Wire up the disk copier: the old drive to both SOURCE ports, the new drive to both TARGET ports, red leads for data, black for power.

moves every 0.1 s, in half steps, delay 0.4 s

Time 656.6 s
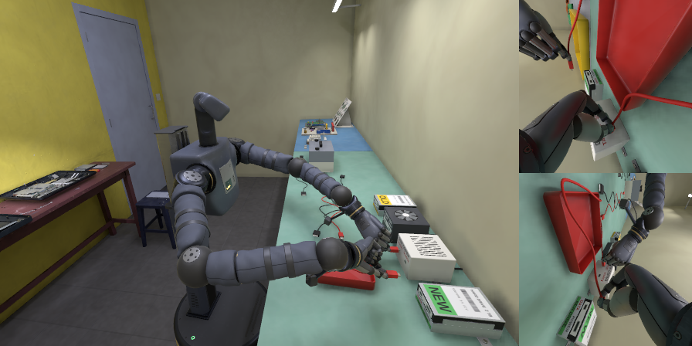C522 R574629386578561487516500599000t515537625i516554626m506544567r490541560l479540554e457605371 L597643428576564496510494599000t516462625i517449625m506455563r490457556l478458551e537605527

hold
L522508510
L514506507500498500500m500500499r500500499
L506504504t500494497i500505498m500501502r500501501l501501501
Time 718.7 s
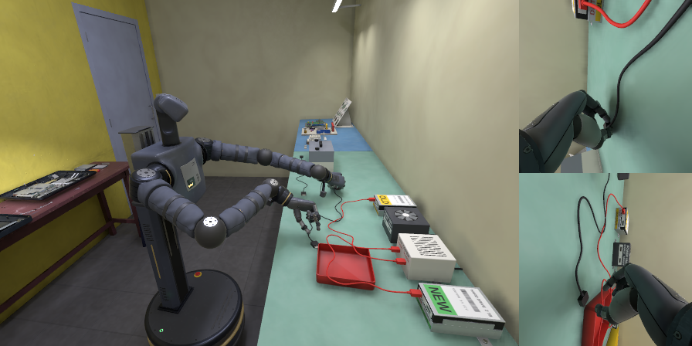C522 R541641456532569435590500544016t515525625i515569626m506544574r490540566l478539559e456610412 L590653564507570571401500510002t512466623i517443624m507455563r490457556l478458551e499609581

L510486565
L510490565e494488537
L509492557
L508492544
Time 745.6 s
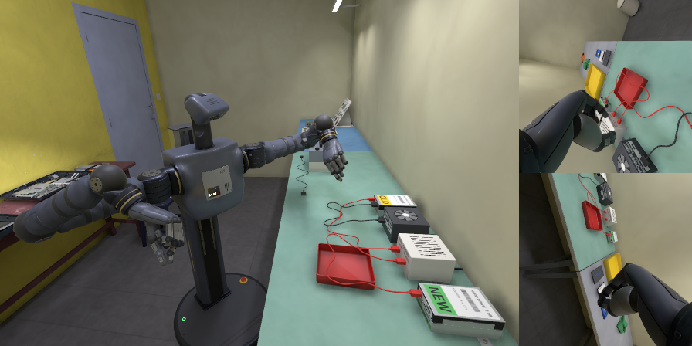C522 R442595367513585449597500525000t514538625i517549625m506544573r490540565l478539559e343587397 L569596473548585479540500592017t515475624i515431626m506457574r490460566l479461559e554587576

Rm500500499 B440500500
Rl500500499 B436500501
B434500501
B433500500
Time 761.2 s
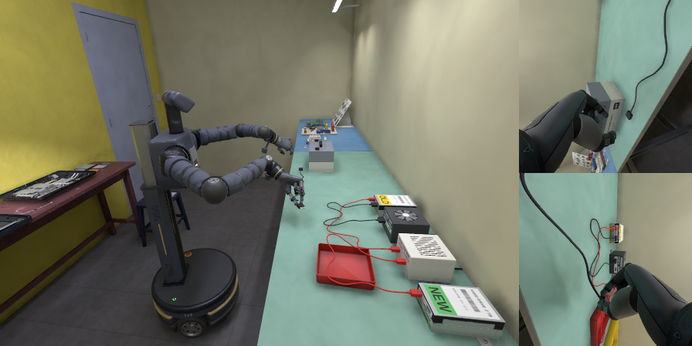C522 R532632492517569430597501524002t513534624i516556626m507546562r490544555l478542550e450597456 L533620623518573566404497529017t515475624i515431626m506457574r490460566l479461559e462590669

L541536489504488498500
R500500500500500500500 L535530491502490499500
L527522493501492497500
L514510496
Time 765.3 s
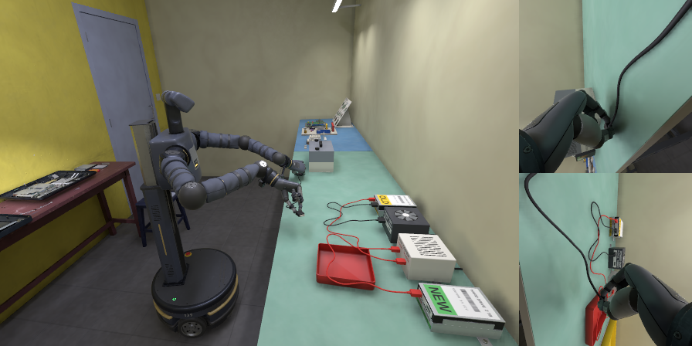C522 R529631476523569432595500533002t513534624i516556626m507546562r490544555l478542550e436595446 L550653619515569571402500521003t515467624i516443625m506456566r490459559l478459553e467606651

R499442498500492500500 L498436496500506500500
R499436498500484500500 L496420491500512500500
R497424497500478500500 L493406488500514500500e499450518
R497416497500474500500 L491394484498516501500e498444516
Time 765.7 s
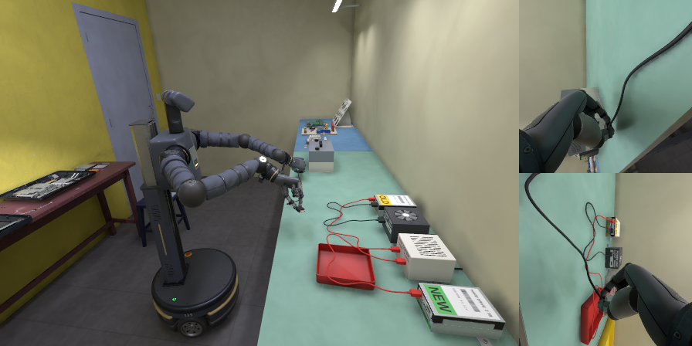C522 R529623476523569432594500533002t513534624i516556626m507546562r490544555l478542550e436592446 L550645619515569571402500521002t514466624i518443625m506455564r490457557l478459551e468602652

R498422496500472500500e488482497 L491390484500518500500e497444514
R500434496500470500500e478488490 L491392484500518500500e496446510
R501454493500468500500 L491396478500522500500e496450506
R501468493502468499500t504520493i503482492m500499500l501500501 L489400468500526500500e496454502
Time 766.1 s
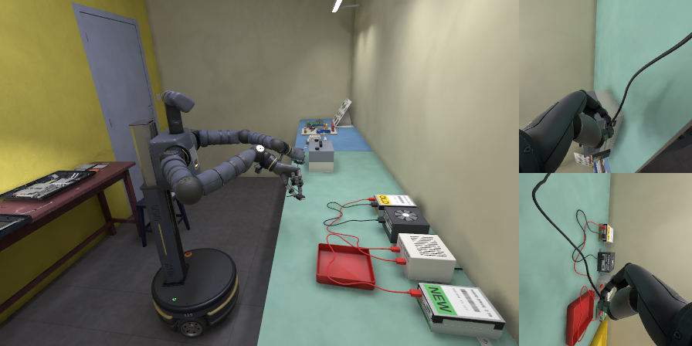C522 R529611476530569435590501543002t513534624i516556626m507546562r490544555l478542550e434589445 L549630617520569569404500528002t514466623i518443625m506455563r490457556l478459551e468595655

R499482492502468499500 L482424458500530500500e496466502
R499490494500468500500 L478448448500536500500
R501496493500470500500t503518494i503483493 L478474442500538500500
R502496495500470500500 L477488440500538500500
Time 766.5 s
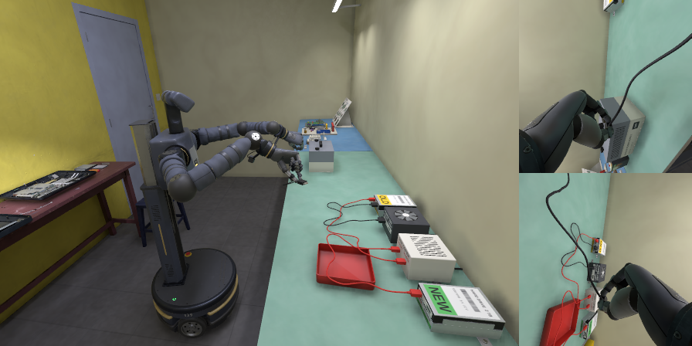C522 R529596475544569443579501562002t513534624i516556626m507546562r490544555l478542550e429586442 L548606613530570565409500541002t514466623i518443625m506455563r490457556l478459551e467583657

R503496492500468500500 L476494438500538500500
R501494491500468500500 L477494440498538501500
R501494491500468500500 L479494440498538501500
R501494493500468500500 L477494440500538500500
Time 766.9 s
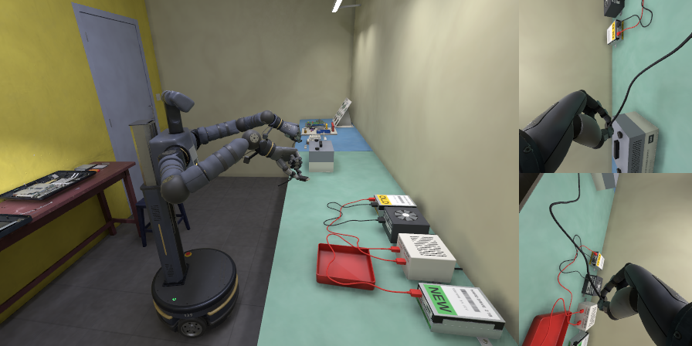C522 R530593474557570457560500580002t513534625i516556626m507545562r490544556l478542551e424586440 L543594600548569554425500566002t514466623i518443625m506455563r490457556l478459551e466579658

R503496492500468500500 L477494440500538500500
R503494492500468500500 L479494440500538500500e503502492
R503494492500470500500 L479494440498538501500e504502490
R502494495500470500500 L479492440498538501500e503500488
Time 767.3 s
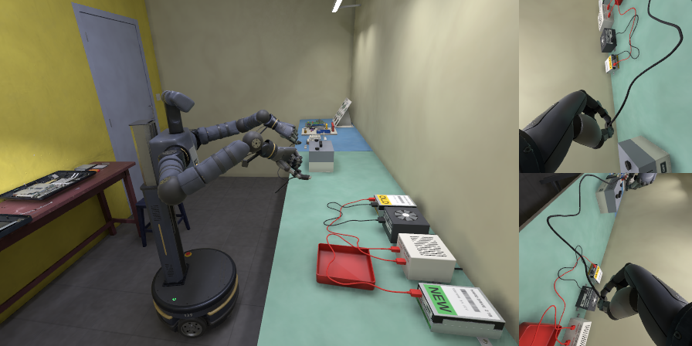C522 R530592473565570470542500591002t513534625i516556626m507545562r490544556l478542551e423587440 L539593588559570540444500583002t514466623i518443625m506455563r490457556l478459551e466580658

R502494495499470498500 L478494444500536500500
R502496495499474498500 L483494449500534500500
R502496495500482500500 L487496460498526501500
R501498497500488500500 L490498472498518501500
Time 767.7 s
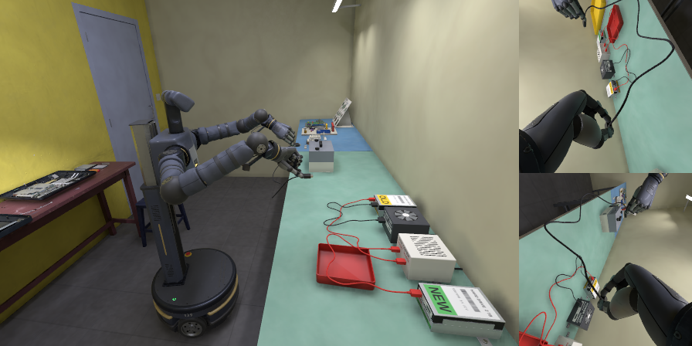C522 R531591472570570486519500598002t513534625i516556626m507545562r490544556l478542551e425587441 L535591574568569522469500595002t514466623i518443625m506455563r490457556l478459551e467580656

R500498500498494501500 L495498487
L497498497
R500500500500500500500 L498498501499502498500
hold
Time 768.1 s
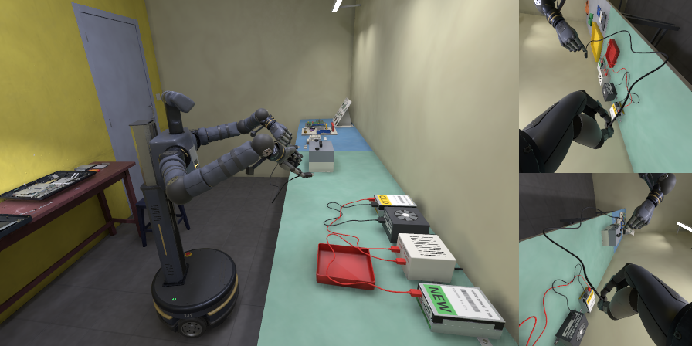C522 R532590471572569500501500600002t513534625i516556626m507545562r490544556l478542551e429587442 L531590562572570505493500600002t514466623i518443625m506455563r490457556l478459551e468581653

L501500502500500500500
hold
L500500500
B500500497
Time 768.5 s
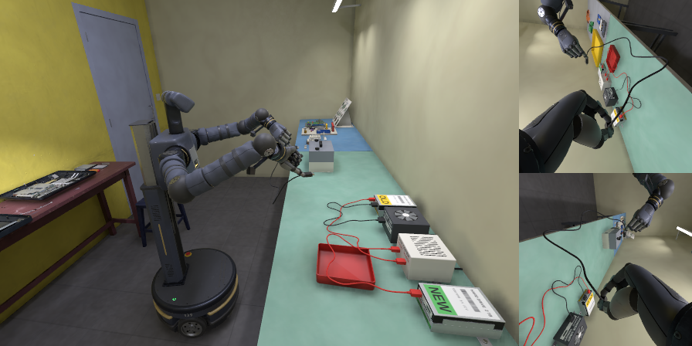C522 R532590471572569502498500600002t513534625i516556626m507545562r490544556l478542551e430587443 L530590560572569501498501600002t514466623i518443625m506455563r490457556l478459551e468581652

B500500489
B500500478
L498500496 B500500467
R497500497 B500500458
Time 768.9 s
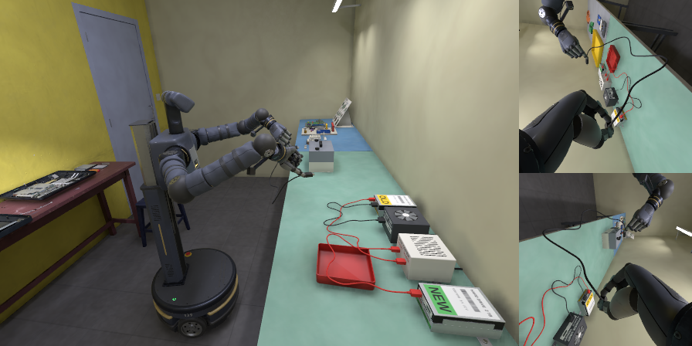C522 R532590471572569502498500600002t513534625i516556626m507545562r490544556l478542551e430587443 L530590560572569501498501600002t514466623i518443625m506455563r490457556l478459551e468582652

R497498497 B500500450
B500500443
R497498499 B500500436
L497498499 B500500430
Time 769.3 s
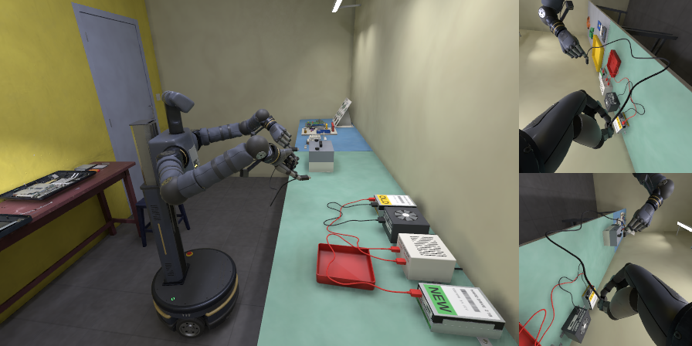C522 R526590462572569497504500600002t513534625i516556626m507545562r490544556l478542551e422587440 L529590551572569497504501600002t514466623i518443625m506455563r490457556l478459551e473582646

L497498497 B500500425
R497500499 B500500422
B500500420
B500500420
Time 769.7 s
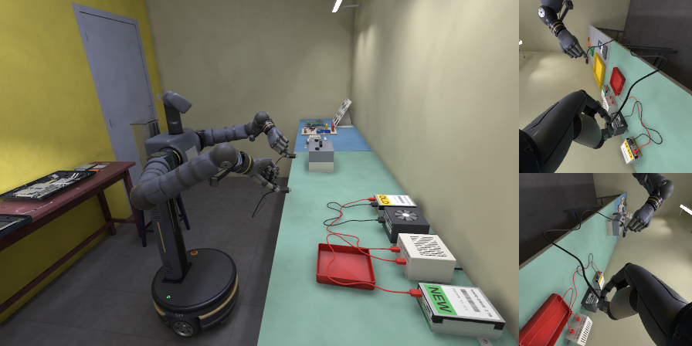C522 R505590438571569485520500598002t513534625i516556626m507545562r490544556l478542551e399587434 L523590525570569485520501598002t514466623i518443625m506455563r490457556l478459551e484582629

B500500421
B500500423
B500500426
B500500431
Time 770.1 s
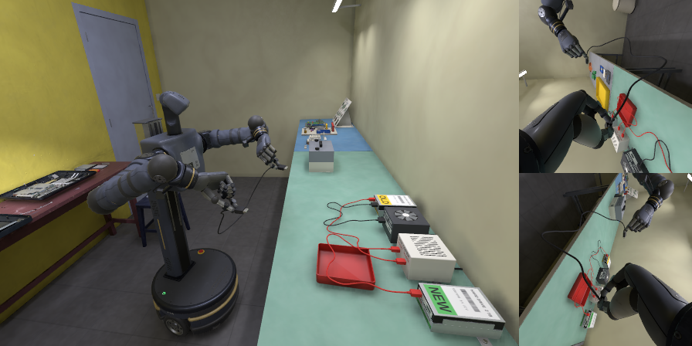C522 R465590409564569467545500589002t513534625i516556626m507545562r490544556l478542551e357587433 L505590488564569467545501589002t514466623i518443625m506455563r490457556l478459551e495581594

L501500502 B500500437
B500500444
R503500501 B500500452
B500500461
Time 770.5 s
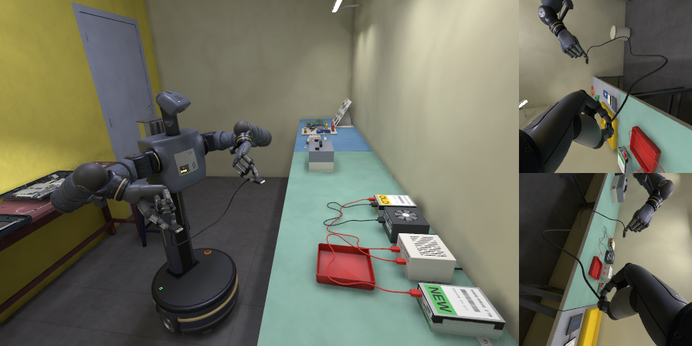C522 R429590394557569455562500578002t513534625i516556626m507545562r490544556l478542551e333587438 L485590463556569455562501578002t514466623i518443625m506455563r490457556l478459551e497581573

R503498501 L503500503 B500500471
R503498503e500492500 B500500481
R505498502 B500500491
L503500503 B504500498
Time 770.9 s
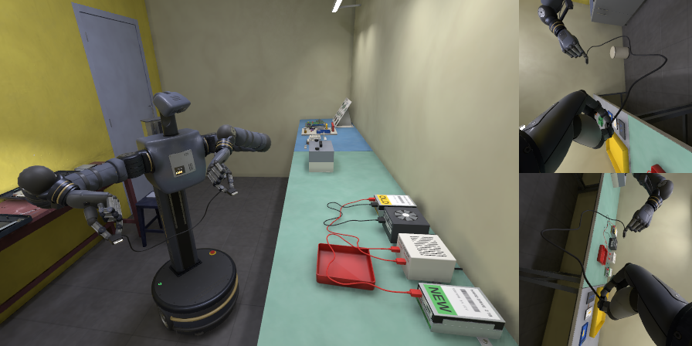C522 R395590387547569445576500565002t513534625i516556626m507545562r490544556l478542551e307587449 L462590444547569445576501565002t514466623i518443625m506455563r490457556l478459551e495581549

B512500500
B522500501
B533500501
B543500500
